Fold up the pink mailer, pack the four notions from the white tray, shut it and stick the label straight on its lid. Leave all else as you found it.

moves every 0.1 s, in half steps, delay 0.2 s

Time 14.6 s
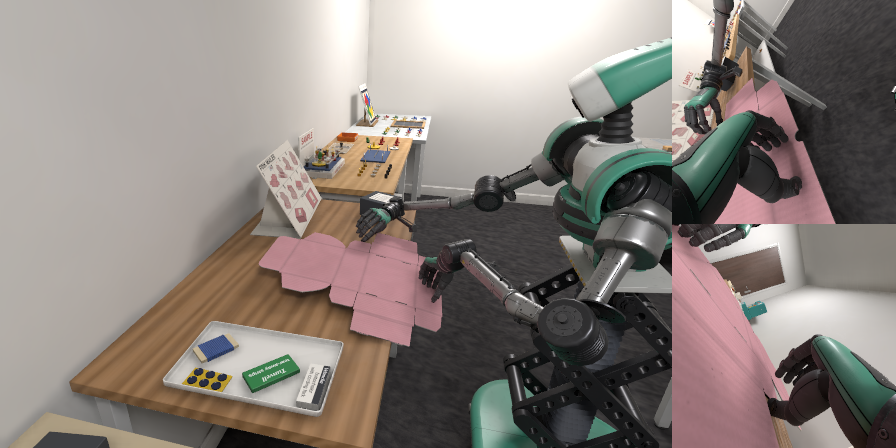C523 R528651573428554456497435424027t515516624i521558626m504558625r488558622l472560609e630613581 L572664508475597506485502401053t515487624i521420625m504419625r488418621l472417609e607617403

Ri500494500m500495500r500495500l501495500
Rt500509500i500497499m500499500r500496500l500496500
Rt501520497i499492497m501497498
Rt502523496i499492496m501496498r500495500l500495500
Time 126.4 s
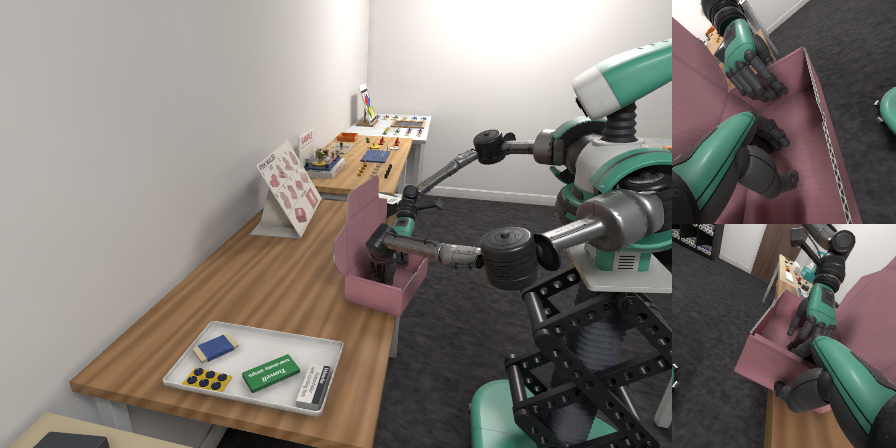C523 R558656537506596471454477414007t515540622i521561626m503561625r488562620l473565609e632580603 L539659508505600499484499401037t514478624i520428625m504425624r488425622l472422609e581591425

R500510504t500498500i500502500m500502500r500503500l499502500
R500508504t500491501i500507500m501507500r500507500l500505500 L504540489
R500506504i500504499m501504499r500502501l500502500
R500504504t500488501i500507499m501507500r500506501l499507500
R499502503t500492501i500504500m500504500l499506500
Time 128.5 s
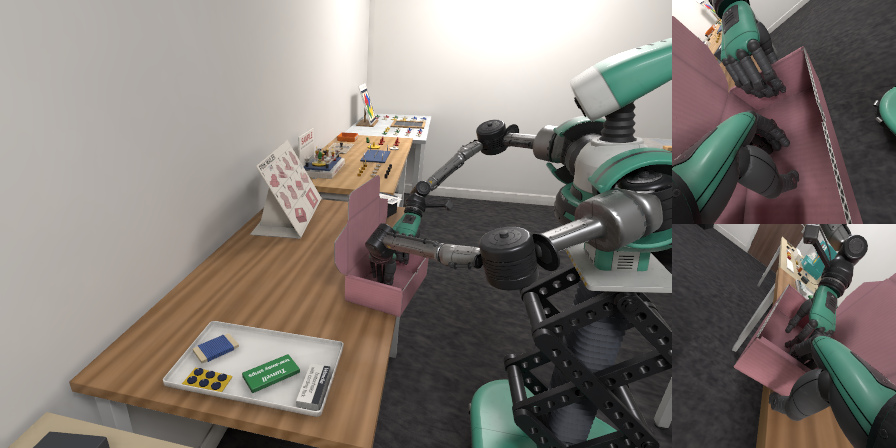C523 R559653538494598483454482413032t515524624i521570626m504570625r488570621l473573609e634572606 L539659508505600499483499401037t515479624i521428625m504426624r488425622l472422609e581591424

R496502500 L494518483496510500500
R493500499 L484496475495520503500t500501500i500499500m500501501r500502500l500502500
R495498498502498499500 L475472470495526504500t500498500i501503500m500501501
R496496497 L472450474498526505500t500492499i500506500m500502500r500502500l500503500
R501494497 L481432483498522505500t501486497i500508499m500503499
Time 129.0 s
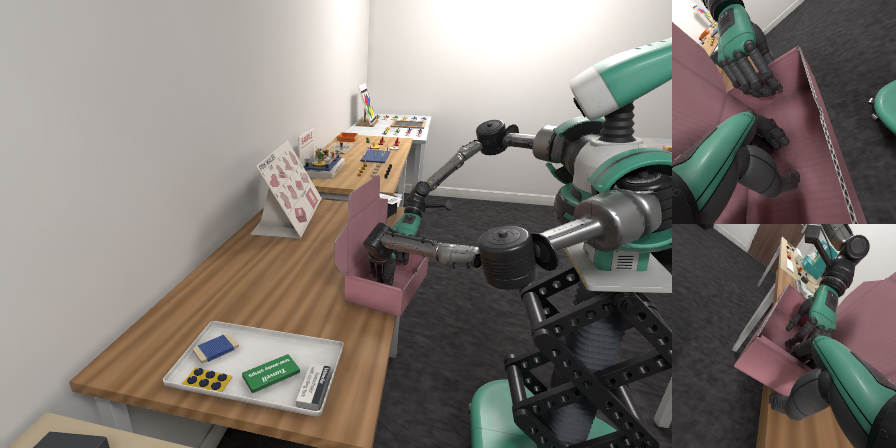C523 R559653538494598483454482413032t515524624i521570626m504570625r488570621l473573609e634572606 L538658506504600497477498403040t515480624i520426625m504424625r488425622l472422609e581591425

L487426486497516504500i500507498m500504499r500502500l500502500
R502498499 L492420493t500504501i500498500m500500501e491460495
R500498500 L494418492500502500500t499509502m500501501l500501500e494460487
L494428478505502497500e499470479
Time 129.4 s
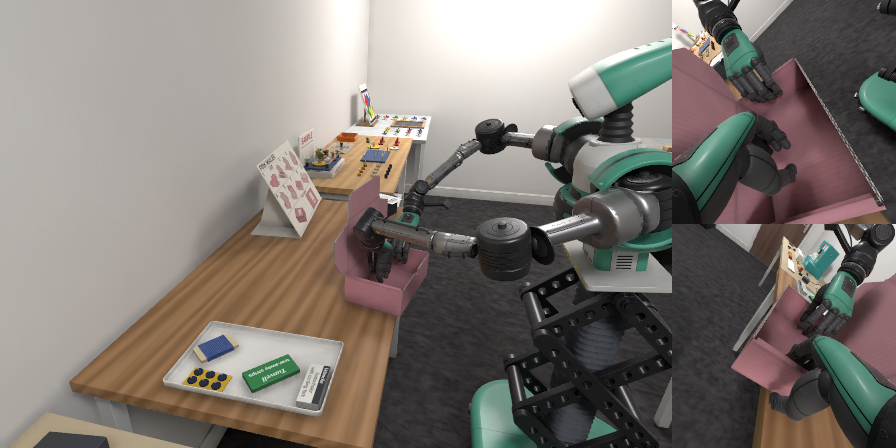C523 R558652537494599484454483413032t515524624i521570626m504570625r488570621l473573609e634571606 L533646502500600495462495407022t516468622i521434624m504428624r488427621l472425609e580586426

R499496498501498502500 L493444461511506495500m500502500r500501500l500501500
R499496498 L491468444514508491500
R499496498 L490486436517510490500i500499500l500501500
R499496498 L488500433519512489500t501496500i500501500m500501500
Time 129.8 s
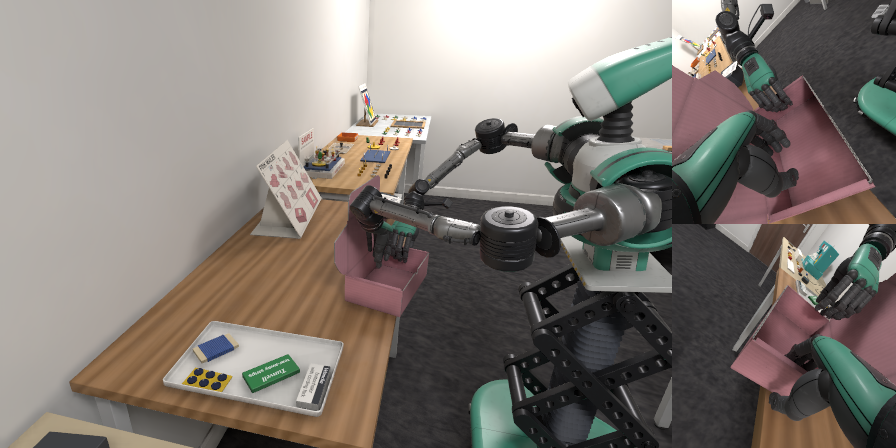C523 R558651537494599484455483412032t515524624i521570626m504570625r488570621l473573609e634571606 L532630496501600500459501409032t515476624i521430625m504429625r488429621l472426609e580580420

R499496498 L488510437518510491500t500500501i500501500
L493530457513506494500t500497500m500501500
R500496500 L497552479t500502500
R500496500501500502500 L501566497e499520512
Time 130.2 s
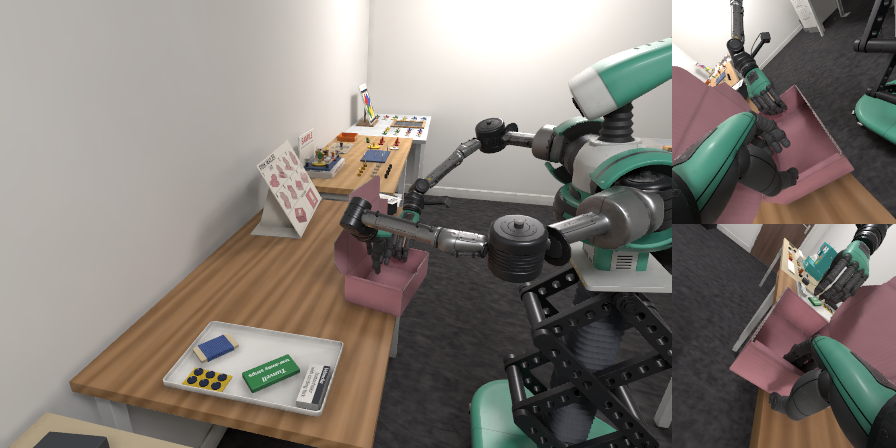C523 R558650537494599484455483412032t515524624i521570626m504570625r488570621l473573609e634570606 L530630484508599512453515413030t515475625i521430625m504430625r488429621l472427609e582583416

R500496500 L501568502
R500498500 L501568502
R499496498500498500500 L504562503
R497498493 L506540508
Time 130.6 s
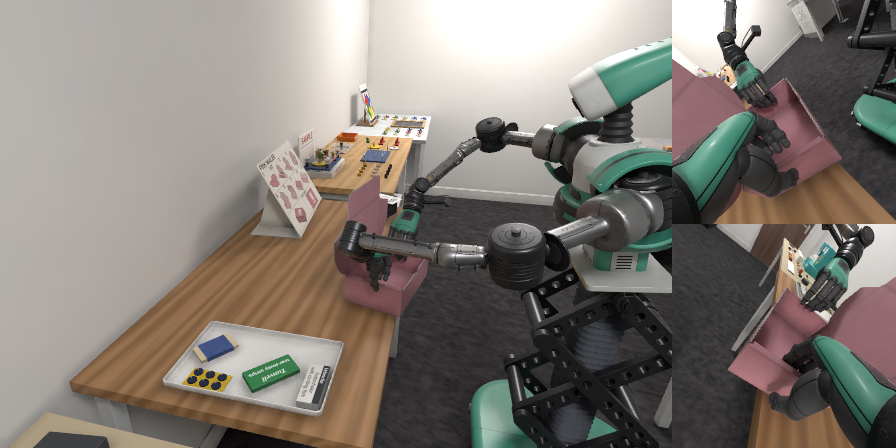C523 R558649537493599485455483412032t515524624i521570626m504570625r488570621l473573609e634570606 L530643483509599513453516413031t515476624i521430625m504430625r488429621l472427609e582588418

R494498487 L508516512
R493500486 L508502516
R493500486 L509500514
hold
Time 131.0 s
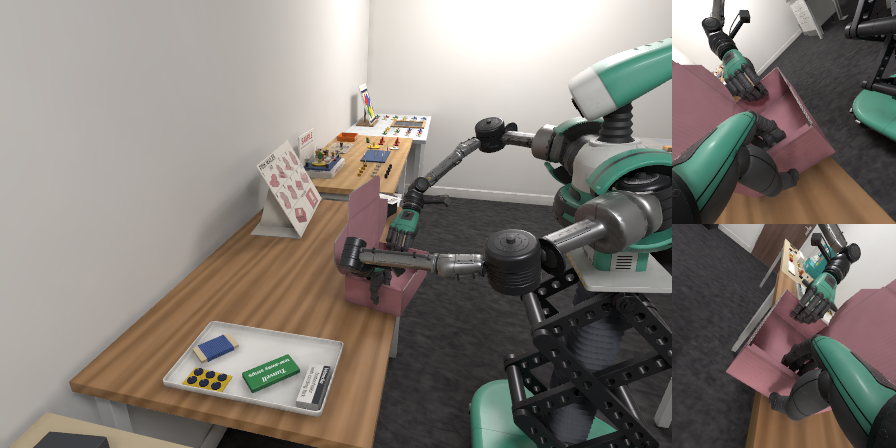C523 R557649535493599484456483412032t515524624i521570626m504570625r488570621l473573609e632570605 L531650484509599513453516413032t515477624i521430625m504430625r488429621l472427609e582590420

R498500496 L502498504
hold
hold
L500500500t500499500
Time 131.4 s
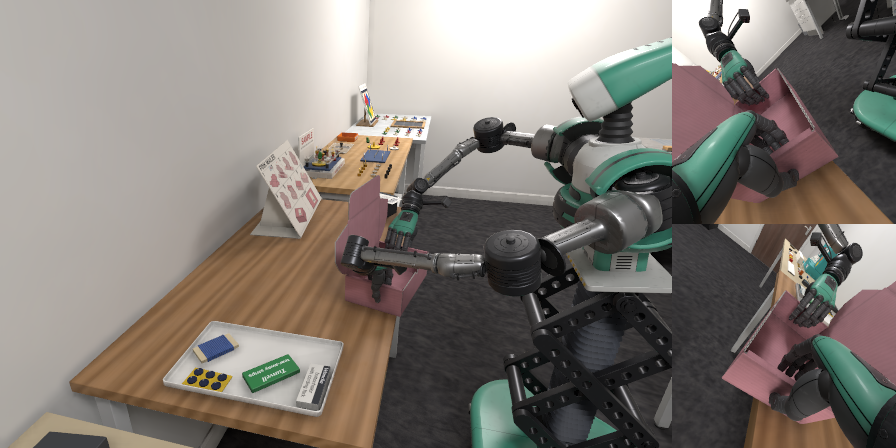C523 R556649534493599484456483412032t515524624i521570626m504570625r488570621l473573609e632570604 L532650486509599513453516413032t515477624i521430625m504430625r488429621l472427609e582590420

hold
L502500499
R503498501t499500500 L504498498
R504496500 L505496497t500498500
hold
Lt500499500
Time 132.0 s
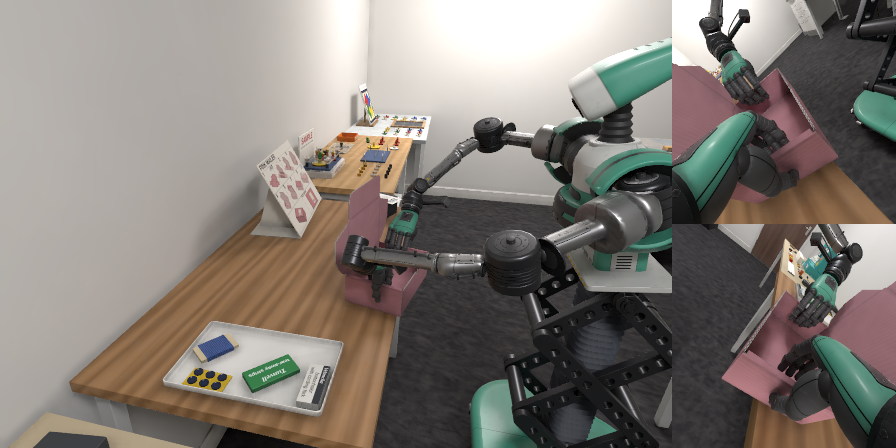C523 R556649534493599484456483412032t515524624i521570626m504570625r488570621l473573609e632569604 L532650486509599513453516413032t515477624i521430625m504430625r488429621l472427609e582590419

Rt501500500
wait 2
R501498497 L503500501
L504500503
R500500496
R499500498t500501500
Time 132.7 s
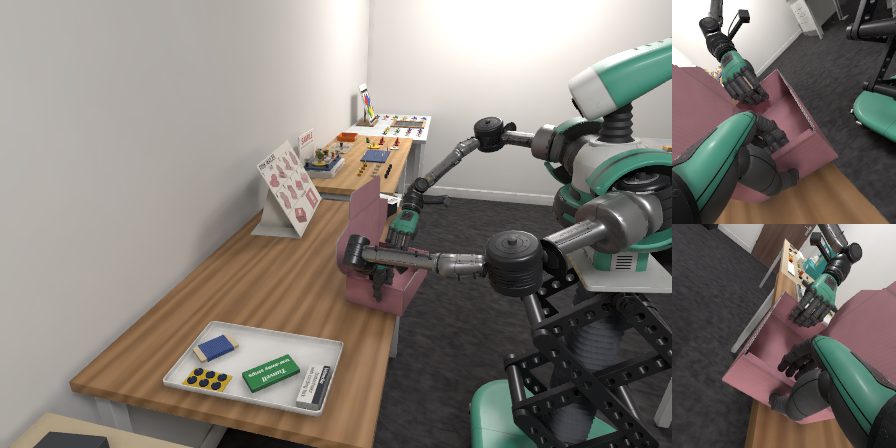C523 R557648534493599484456483412033t515523625i521570626m504570625r488570621l473573609e632569604 L532650486509599513453516413032t515477625i521430625m504430625r488429621l472427609e583590419

Rt500502500
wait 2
R499500498t500503499 L501498502
R498500496 L502498504
Rt500504499 L502500504
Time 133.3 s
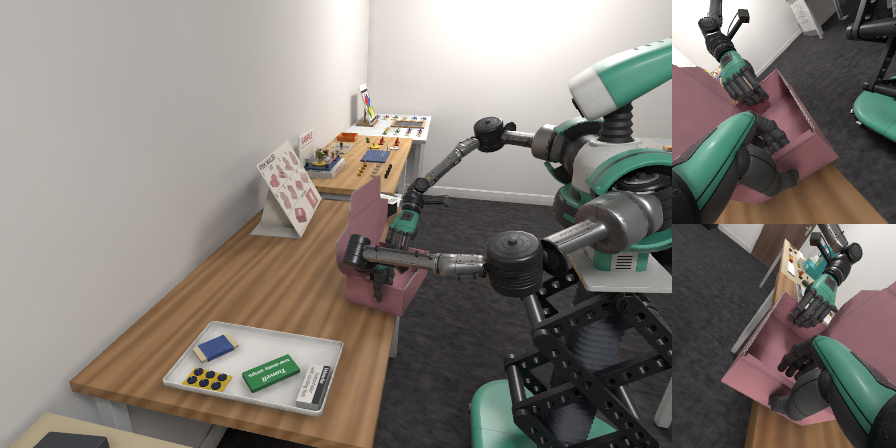C523 R557648534493599484456483412033t515522625i521570626m504570625r488570621l473573609e632569604 L533650486509599513453516413032t515477625i521430625m504430625r488429621l472427609e583590419

hold
Lt500497499
Rt500505500 Lt500496499
hold
R496498506500498500500 L503500507500498500500t500495499
R491498518500492500500t500506499 L508500516500492500500
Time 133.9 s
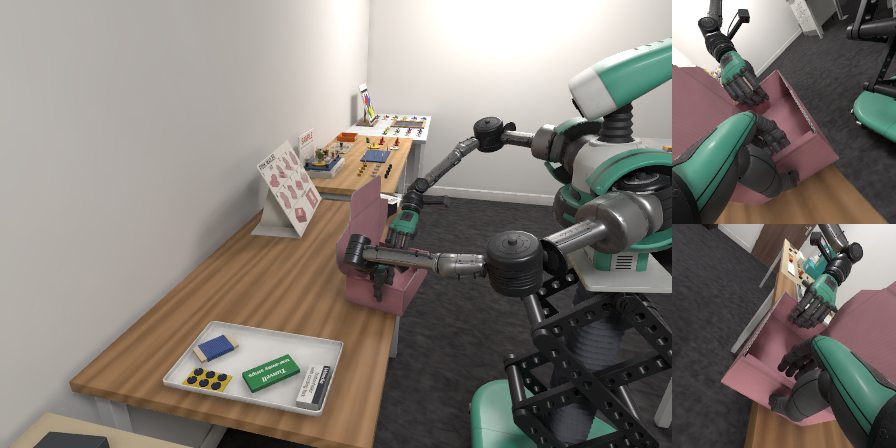C523 R556649533493599485456483412033t515522625i521570626m504570625r488570621l473573609e631569604 L533650486509599513453516413033t515478624i521430625m504430625r488429621l472427609e583590419

R485500529500486500500 L511498523500486500500
R483500535500484500500 L511498528502484499500t500494499
R483498535500484500500 L512498530502484499500t500493499
R483498535500484500500t500506499 L511500528502484499500e503496488
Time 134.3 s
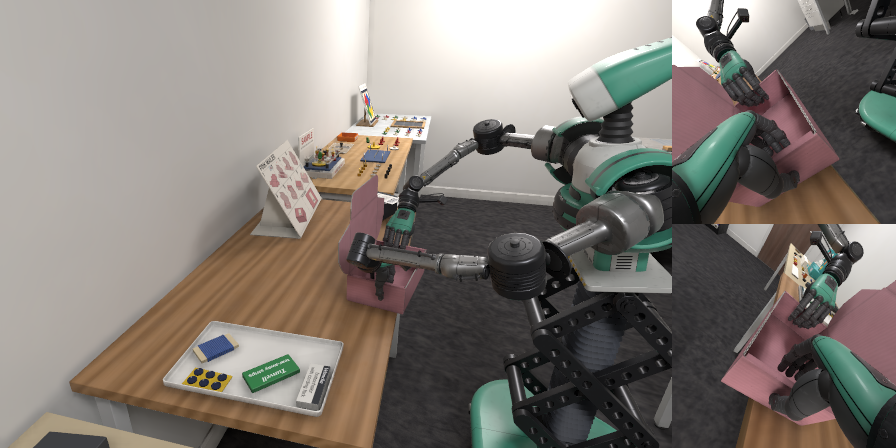C523 R554649538494599484463483409032t515523625i521570626m504570625r488570621l473573609e631572604 L534650490508599514460516410034t515479624i521430625m504430625r488429621l472427609e584591416

R483498535500482500500 L513500527500484500500t500492499
R483498535500484500500 L513498527500484500500
R486498527500488500500 L511498523500488500500t500492499
R493498512 L506498513502492499500
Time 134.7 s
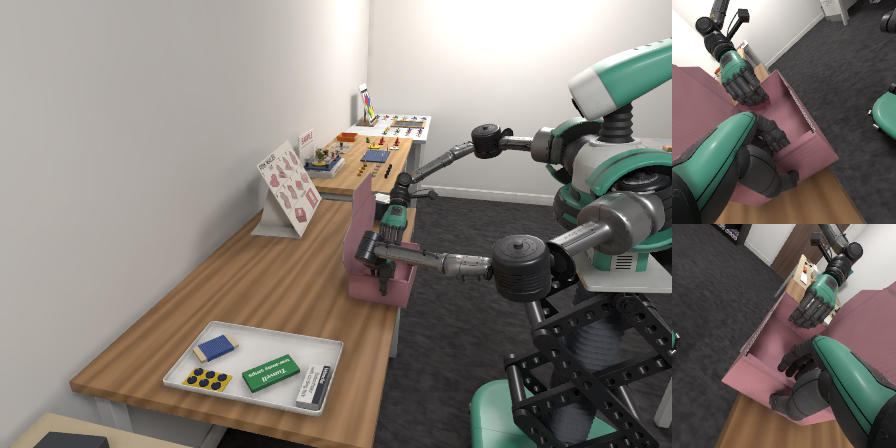C523 R551649545496599484473483405032t514523625i521570626m504570625r488570621l473573609e630574603 L536650495507599514469516406033t515478624i521430625m504430625r488429621l472427609e584590415

L503498505
R501498497500498500500t501506499 Lt500493499
hold
hold
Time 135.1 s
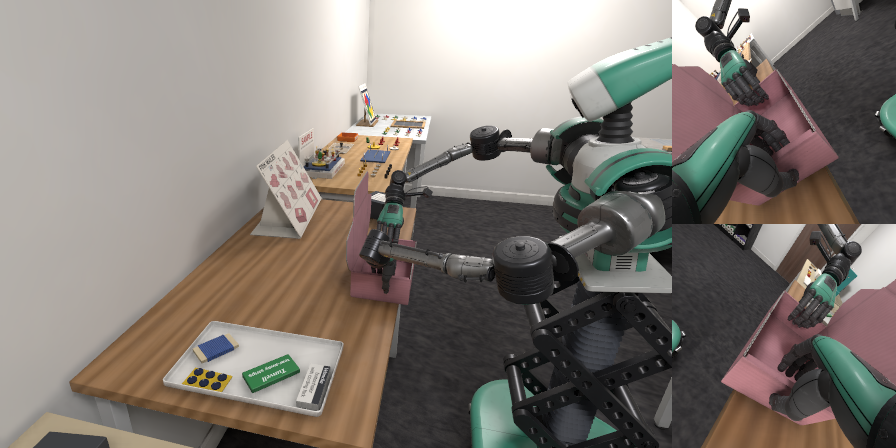C523 R550649548496599484476483404032t514523625i521570626m504570625r488570621l473573609e628576601 L537650497506599515473516405032t515477624i521430625m504430625r488429621l472427609e585591413

Rt501507498 Lt500493499
hold
B502501500
B503503500
Rt501507499 B505504500
Lt500492499 B506504500
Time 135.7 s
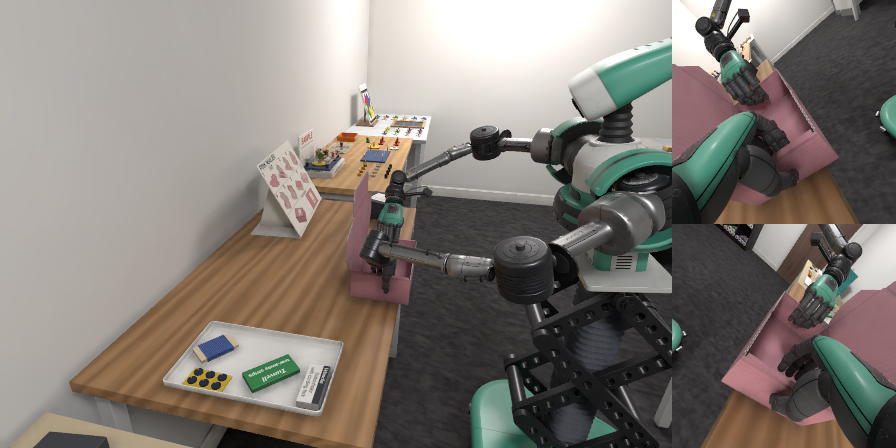C523 R549648548496599484477483404032t515523624i521570626m504570625r488570621l473573609e628576601 L537650497506599515473516405032t515477624i521430625m504430625r488429621l472427609e584591413

B507505500
B507506500
Rt501508499 Lt500493499 B508506500
B509506500
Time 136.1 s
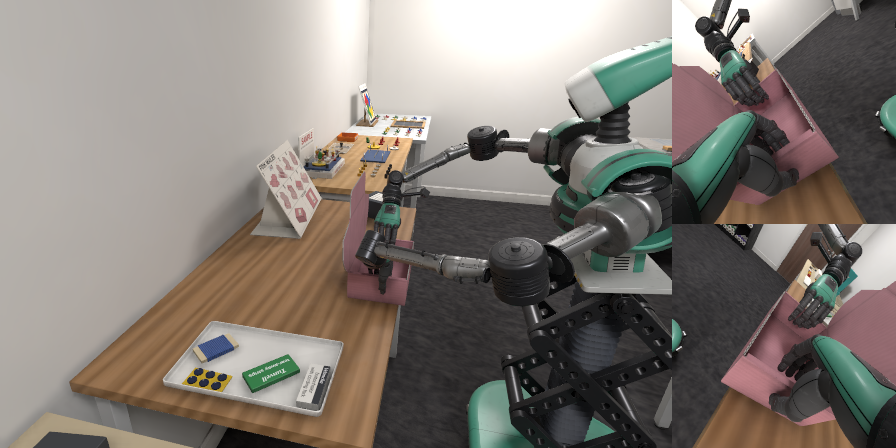C523 R546649547496599484477483404033t515523624i521570626m504570625r488570621l473573609e625576599 L534650495506599515473516405031t515476625i521430625m504430625r488429621l472427609e581591412

B509506500
Lt500493499 B509507500
Rt501508499 B508507500
Rt501509499 Lt500494499 B508506500
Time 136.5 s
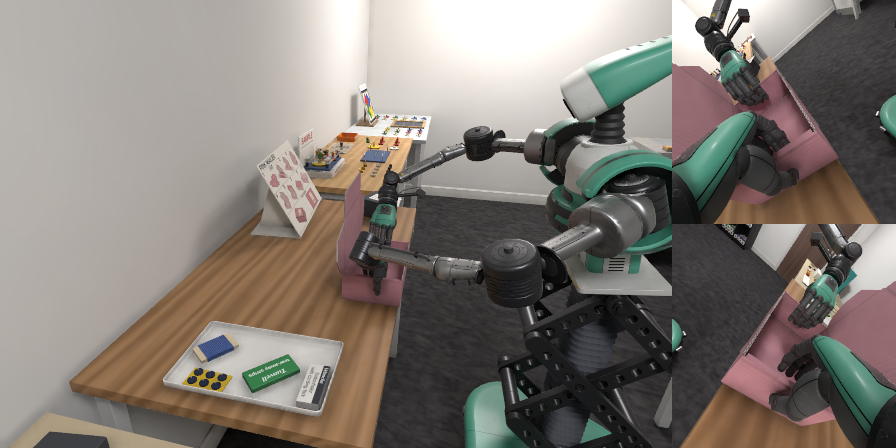C523 R543649545496599484477484404032t515523624i521570626m504570625r488570621l473573609e622576598 L530650494506599515473516405031t515476625i521430625m504430625r488429621l472427609e578591411

B507505500
B507505500
B505504500
Lt500494498 B504503500
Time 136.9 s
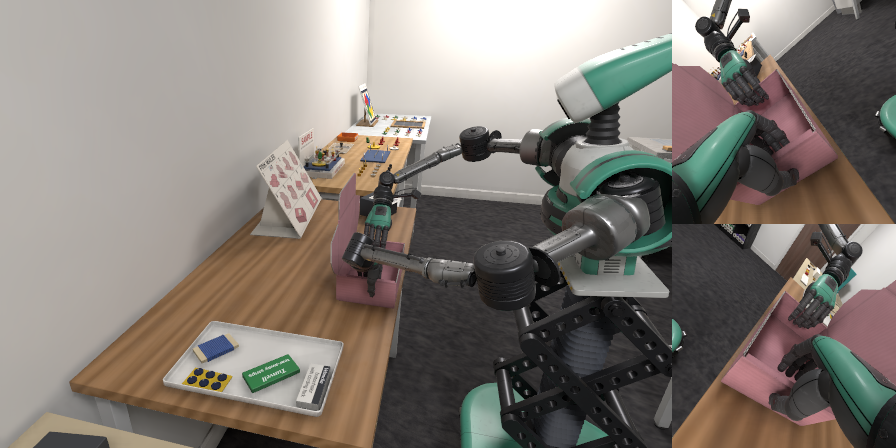C523 R539649543496599484477484404032t515523625i521570626m504570625r488570621l473573609e617576596 L526650492506599515473516405031t515476625i521430625m504430625r488429621l472427609e573591409

B503502500
Rt501509498
hold
Rt501508498 B501501500
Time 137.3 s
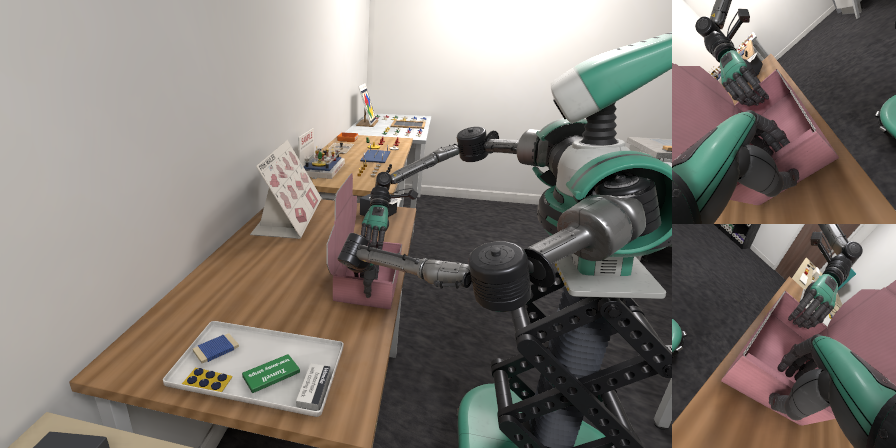C523 R537649543496599484477484404031t515524625i521570626m504570625r488570621l473573609e616576596 L524650491506599515473516405032t515477624i521430625m504430625r488429621l472427609e572591408

B503502500
B504503500
Lt500492499 B505504500
Rt501507499 B506505500
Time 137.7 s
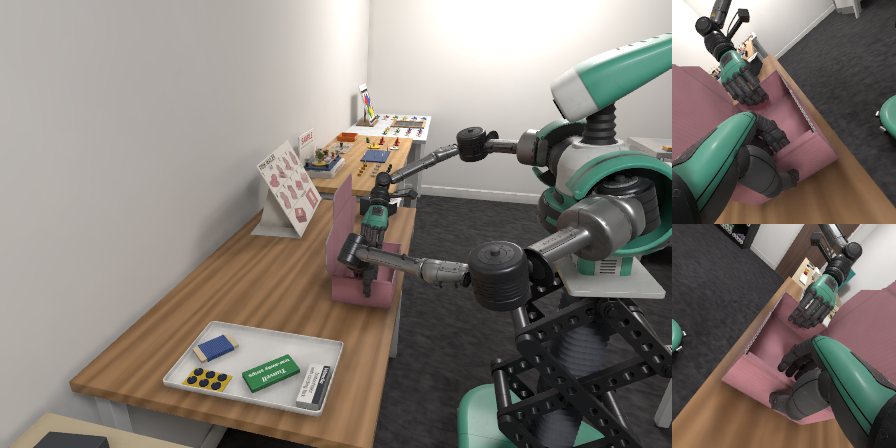C523 R536648542496599484477483404031t515525624i521570626m504570625r488570621l473573609e615576595 L524650491506599515473516405032t515477624i521430625m504430625r488429621l472427609e571591408

B508506500
B508506501
B509506501
Rt500507498 B509506500
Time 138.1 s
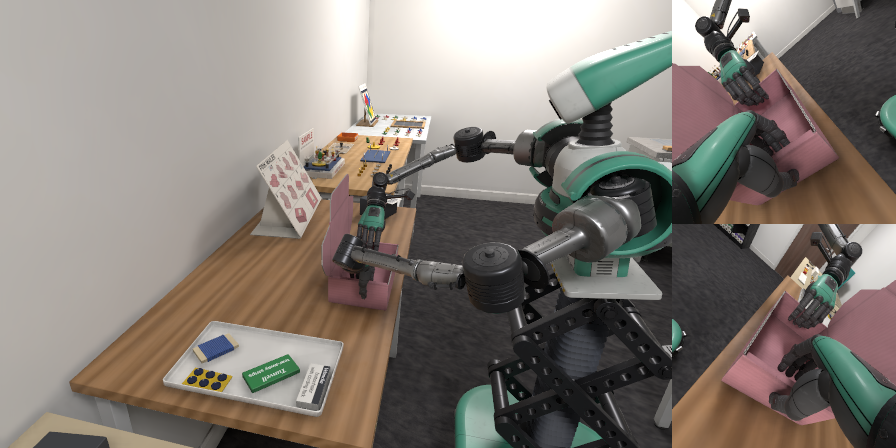C523 R534648541496599484477484404031t515524624i521570626m504570625r488570621l473573609e612576594 L521650490506599515473516405032t515477624i521430625m504430625r488429621l472427609e568591407

Lt499492499 B509507499
B508507500
B508506500
B508505500
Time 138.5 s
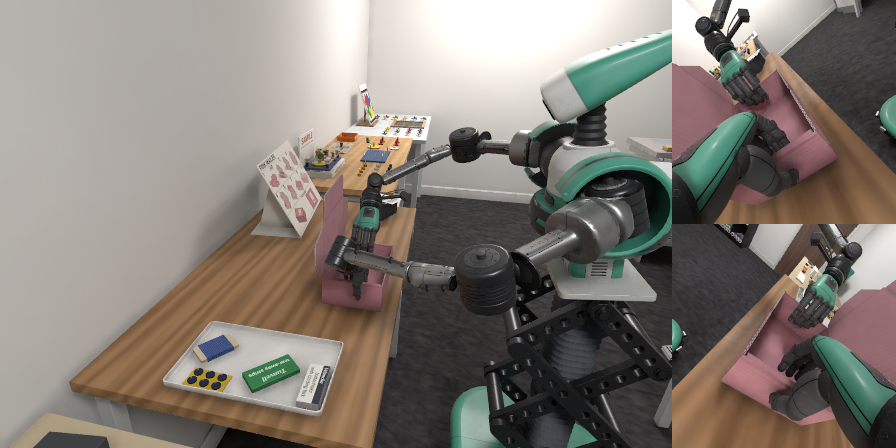C523 R529649540496599484477484404032t515524624i521570626m504570625r488570621l473573609e608576593 L517650488506599515473516405031t515476624i521430625m504430625r488429621l472427609e564591405

B507505500
B506504500
B504504500
Lt500493498 B503503500
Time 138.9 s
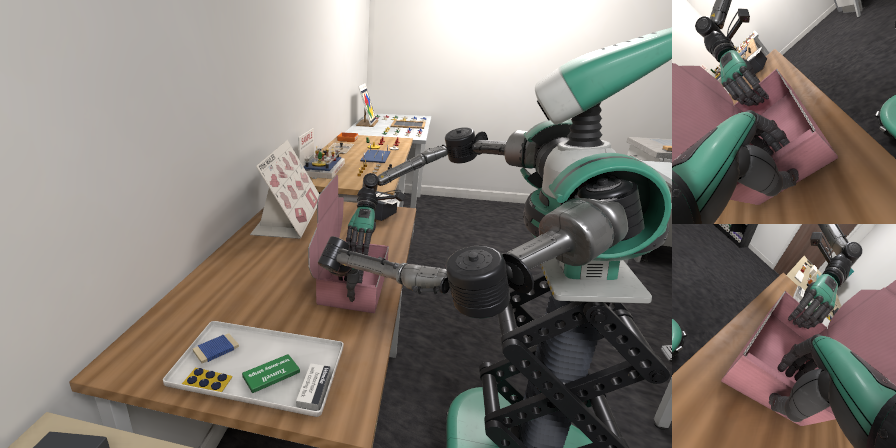C523 R525649538496599484477484404032t515523624i521570626m504570625r488570621l473573609e604576591 L513650487506599515473516405031t515476625i521430625m504430625r488429621l472427609e560591403

hold
Rt501508499 Lt501494498
B501500500
B503501500
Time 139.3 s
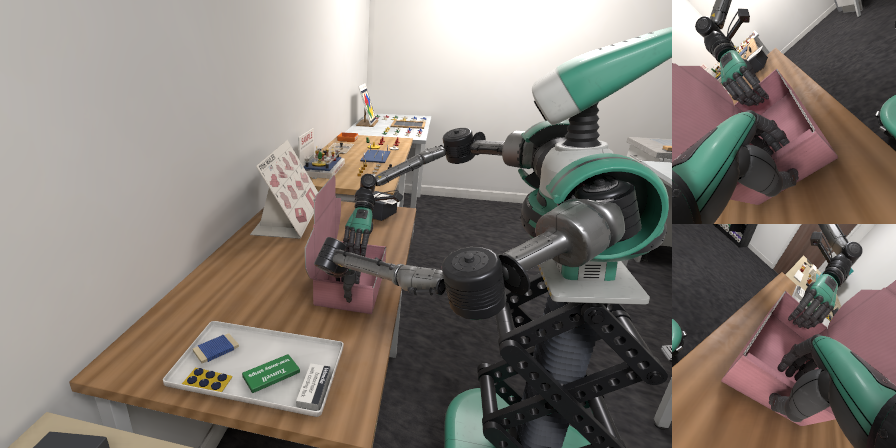C523 R524649537496599484477484404032t515523624i521570626m504570625r488570621l473573609e603576590 L511650486506599515473516405031t514476624i521430625m504430625r488429621l472427609e559591403

Rt500508499 B504503500
Lt500493499 B505504500
B506505500
B507505500
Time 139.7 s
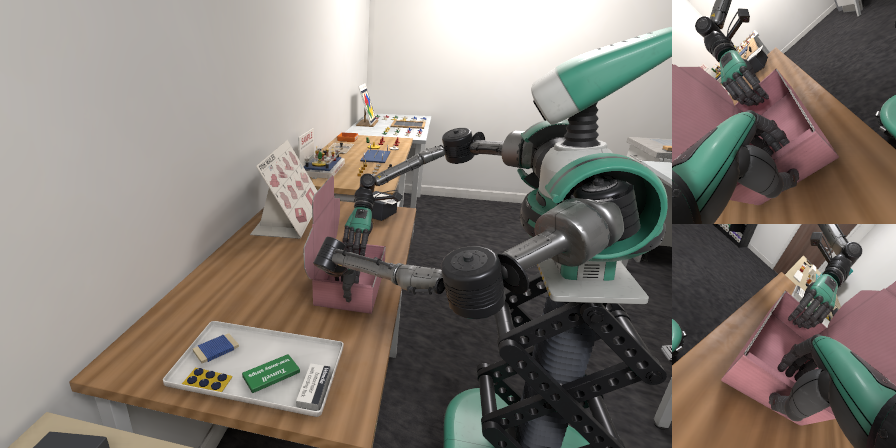C523 R523648537496599484477483404032t515524624i521570626m504570625r488570621l473573609e602576590 L511650486506599515473516405032t515477624i521430625m504430625r488429621l472427609e558591402

Rt501508499 B508506500
B508506500
Lt500492499 B509507500
B509506500
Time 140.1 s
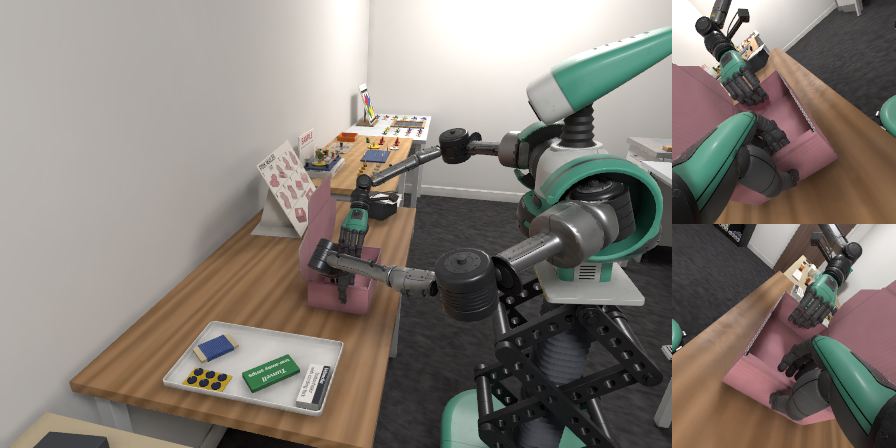C523 R520648535496599484477483404031t515524625i521570626m504570625r488570621l473573609e598576588 L507650484506599515473516405032t515477624i521430625m504430625r488429621l472427609e554591401

B509506500
Lt500492499 B508506500
B507506500
Rt501508498 B507506500
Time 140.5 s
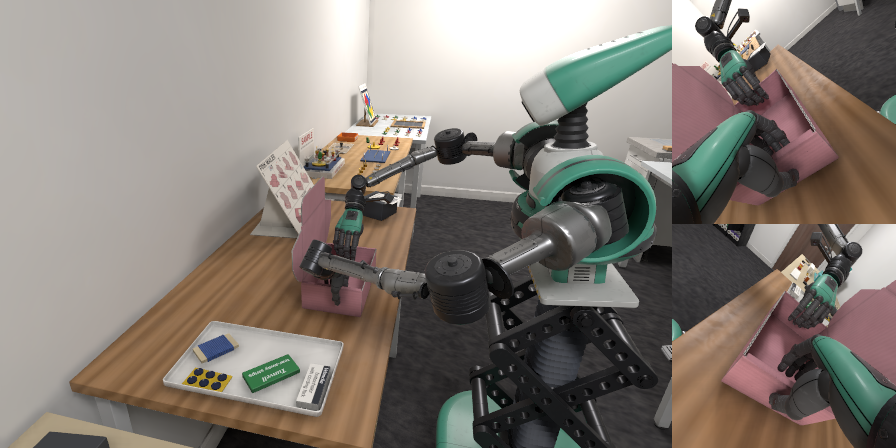C523 R516649534496599484477484404032t515524625i521570626m504570625r488570621l473573609e594576587 L503650482506599515473516405031t515476624i521430625m504430625r488429621l472427609e550591399

B506505501
B505504500
Rt501507498 B504503500
hold
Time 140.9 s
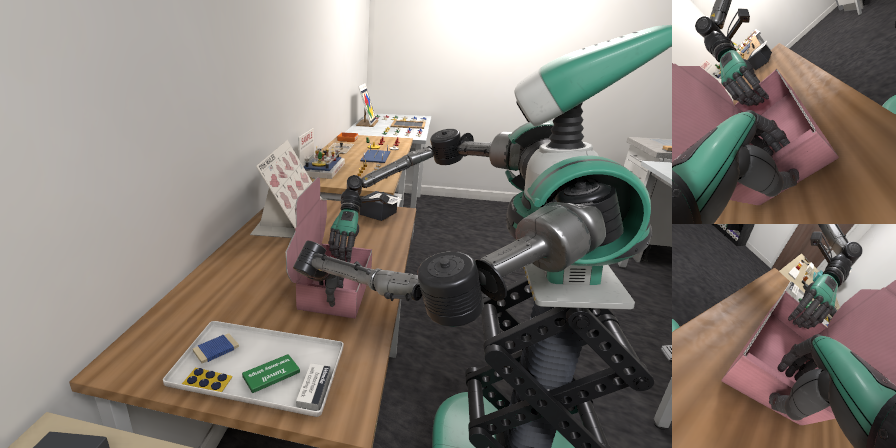C523 R513648532496599484477484404031t515524625i521570626m504570625r488570621l473573609e591576586 L500650481506599515473516405031t515476625i521430625m504430625r488429621l472427609e548591398

B502501500
hold
B502501500
Rt501508499 B503502500
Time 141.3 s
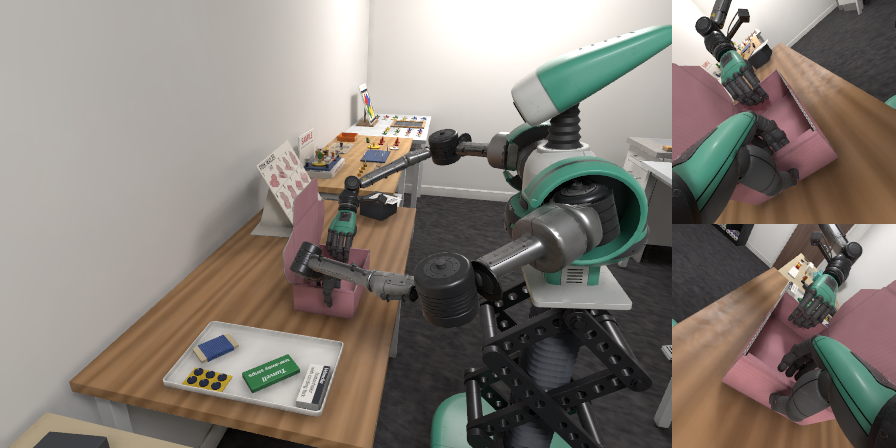C523 R511648532496599484477484404032t515524624i521570626m504570625r488570621l473573609e590576585 L499650480506599515473516405031t515476625i521430625m504430625r488429621l472427609e546591397

B504503500
B505504500
B506505501
B508506500
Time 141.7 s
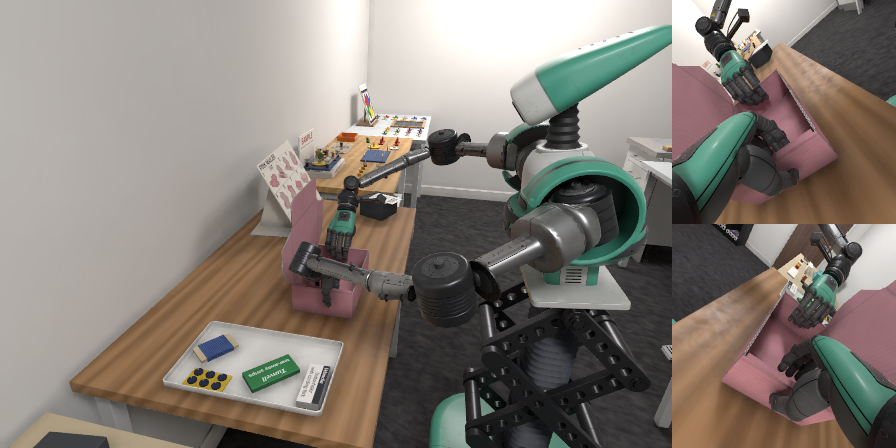C523 R510649531496599484477484404032t515523624i521570626m504570625r488570621l473573609e588576584 L497650480506599515473516405031t515476625i521430625m504430625r488429621l472427609e545591397

B508506500
Lt499493498 B509506500
B509507500
B509507500
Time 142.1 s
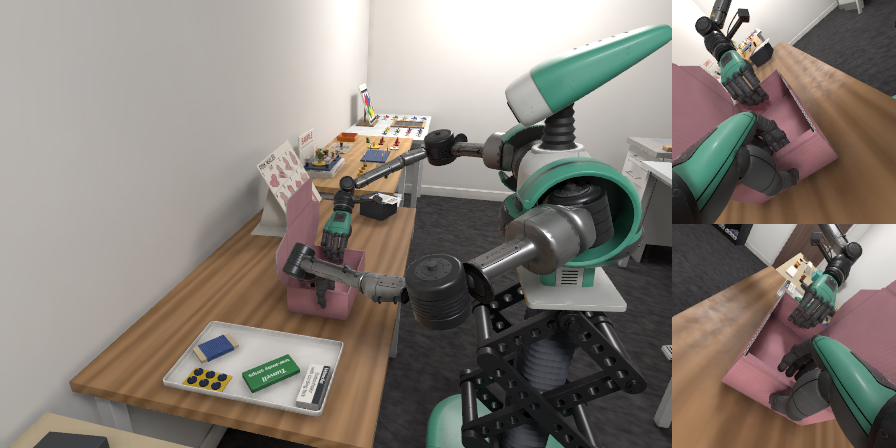C523 R507648530496599484477484404032t515523624i521570626m504570625r488570621l473573609e585576583 L494650479506599515473516405031t515476625i521430625m504430625r488429621l472427609e542591395

B508507500
Lt500493499 B508506501
B507505500
B507504500
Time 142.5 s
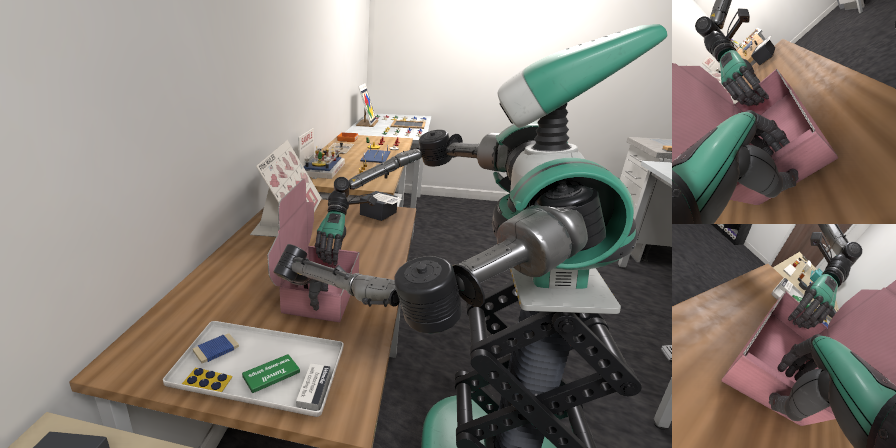C523 R502649528496599484477484404032t515524624i521570626m504570625r488570621l473573609e580576581 L489650476506599515473516405031t514476624i521430625m504430625r488429621l472427609e537591393

Lt501493499 B506504500
B505504500
hold
B501501500
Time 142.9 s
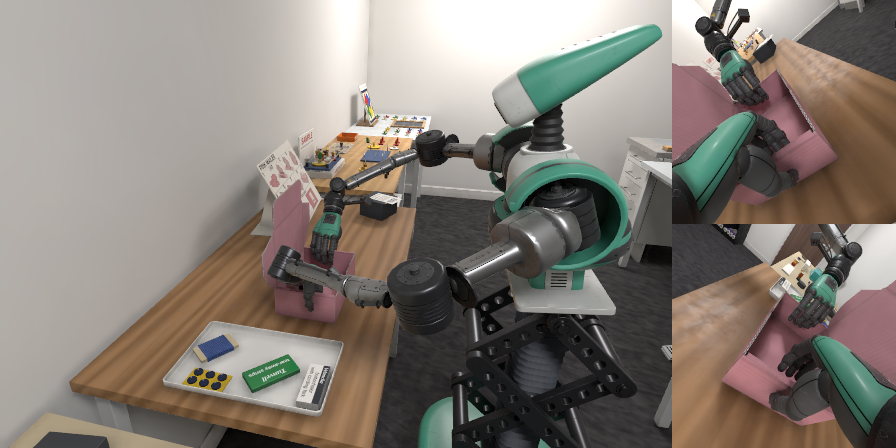C523 R499649527496599484477483404032t515524624i521570626m504570625r488570621l473573609e577576580 L486650475506599515474516405032t515477624i521430625m504430625r488429621l472427609e534591392

B501501500
B503502500
B505504500
B506504500
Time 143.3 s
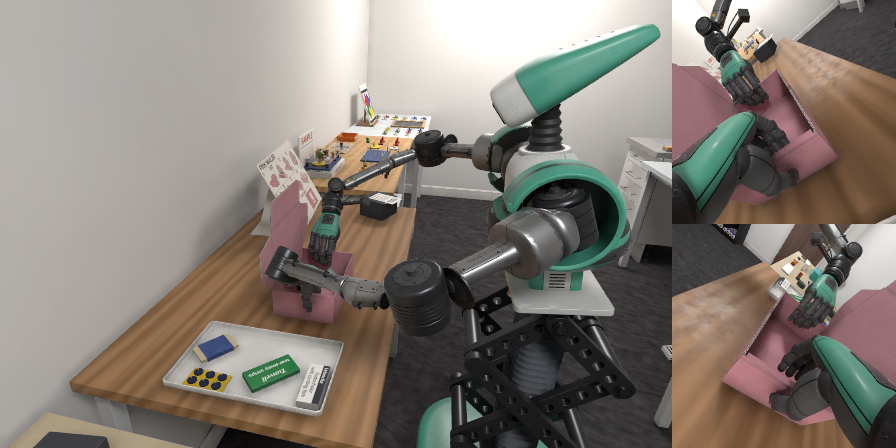C523 R499648526496599484477483404031t515524624i521570626m504570625r488570621l473573609e577576579 L486650475506599515473516405032t515477624i521430625m504430625r488429621l472427609e533591392

B505504500
hold
Rt500508499
hold
